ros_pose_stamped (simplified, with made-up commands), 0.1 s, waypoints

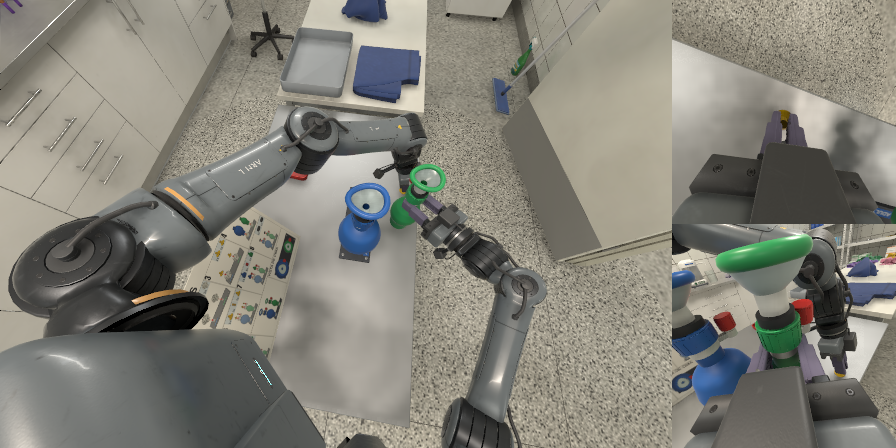R 540 135 963, 5 99 -14, 100 -5 0, 38. L 682 224 768, 20 -17 -97, -64 -77 0, 11. Base. Head 49 67. Camera 198 44 1507, 25 29 -92, 76 -65 0
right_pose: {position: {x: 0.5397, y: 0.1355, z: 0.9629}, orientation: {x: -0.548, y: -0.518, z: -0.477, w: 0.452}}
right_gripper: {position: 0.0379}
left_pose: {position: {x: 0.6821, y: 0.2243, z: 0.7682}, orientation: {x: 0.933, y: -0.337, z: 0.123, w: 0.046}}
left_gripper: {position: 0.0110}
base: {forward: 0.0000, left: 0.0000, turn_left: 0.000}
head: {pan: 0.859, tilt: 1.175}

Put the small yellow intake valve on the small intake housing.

right_pose: {position: {x: 0.5399, y: 0.1355, z: 0.9635}, orientation: {x: -0.547, y: -0.518, z: -0.477, w: 0.452}}
right_gripper: {position: 0.0000}
left_pose: {position: {x: 0.6760, y: 0.2264, z: 0.8143}, orientation: {x: 0.932, y: -0.337, z: 0.123, w: 0.045}}
left_gripper: {position: 0.0000}
head: {pan: 0.857, tilt: 1.175}
